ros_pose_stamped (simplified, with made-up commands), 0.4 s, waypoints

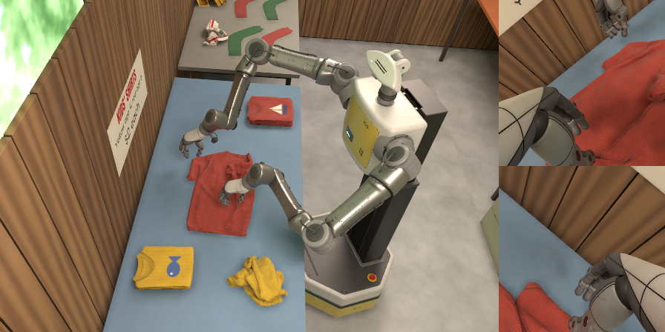R 729 -339 81, 0 0 -100, 97 -24 0, 32, tips 15 27 134, 25 74 135, 7 75 135, -11 75 131. L 614 -47 72, -1 0 -100, -92 39 1, 32, tips 15 -27 134, 25 -75 136, 7 -75 135, -11 -76 131. Base. Camera 946 1076 1590, -22 -63 -74, -96 29 4
right_pose: {position: {x: 0.7285, y: -0.3392, z: 0.0809}, orientation: {x: 0.788, y: 0.615, z: 0.001, w: 0.000}}
right_gripper: {position: 0.0319}
right_thumb: {thumb_x: 0.0146, thumb_y: 0.0267, thumb_z: 0.1342}
right_index: {index_x: 0.0248, index_y: 0.0745, index_z: 0.1350}
right_middle: {middle_x: 0.0067, middle_y: 0.0751, middle_z: 0.1353}
right_ring: {ring_x: -0.0113, ring_y: 0.0753, ring_z: 0.1310}
left_pose: {position: {x: 0.6137, y: -0.0466, z: 0.0715}, orientation: {x: 0.550, y: -0.835, z: -0.003, w: 0.004}}
left_gripper: {position: 0.0315}
left_thumb: {thumb_x: 0.0147, thumb_y: -0.0269, thumb_z: 0.1339}
left_index: {index_x: 0.0245, index_y: -0.0748, index_z: 0.1357}
left_middle: {middle_x: 0.0066, middle_y: -0.0745, middle_z: 0.1352}
left_ring: {ring_x: -0.0110, ring_y: -0.0756, ring_z: 0.1315}
base: {forward: 0.0000, left: 0.0000, turn_left: 0.000}

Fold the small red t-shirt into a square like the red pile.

right_pose: {position: {x: 0.7253, y: -0.3501, z: 0.0610}, orientation: {x: 0.813, y: 0.582, z: -0.001, w: 0.001}}
right_gripper: {position: 0.0325}
right_thumb: {thumb_x: 0.0144, thumb_y: 0.0265, thumb_z: 0.1342}
right_index: {index_x: 0.0249, index_y: 0.0746, index_z: 0.1349}
right_ring: {ring_x: -0.0114, ring_y: 0.0753, ring_z: 0.1311}
left_pose: {position: {x: 0.7658, y: -0.0183, z: 0.0712}, orientation: {x: 0.573, y: -0.820, z: -0.003, w: 0.000}}
left_gripper: {position: 0.0317}
left_thumb: {thumb_x: 0.0145, thumb_y: -0.0267, thumb_z: 0.1347}
left_index: {index_x: 0.0245, index_y: -0.0750, index_z: 0.1357}
left_middle: {middle_x: 0.0066, middle_y: -0.0751, middle_z: 0.1352}
left_ring: {ring_x: -0.0109, ring_y: -0.0756, ring_z: 0.1314}
